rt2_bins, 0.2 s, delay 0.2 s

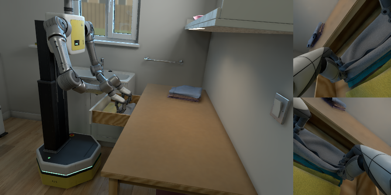R 498 -92 731, 0 3 -100, 100 2 0, 4, tips 16 37 135, 25 57 136, 6 59 135, -11 58 132. L 496 114 730, -3 27 -96, -100 -8 1, 4, tips 16 -37 135, 26 -57 136, 6 -57 137, -12 -60 133. Base. Camera 862 -1487 1363, -11 94 -33, 99 15 8

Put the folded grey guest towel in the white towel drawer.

0 126 128 128 128 128 128 104 128 128 129 127 129 129 128 132 129 128 127 128 126 128 130 128 128 128 104 128 128 128 127 126 127 128 126 127 128 128 128 128 128 128
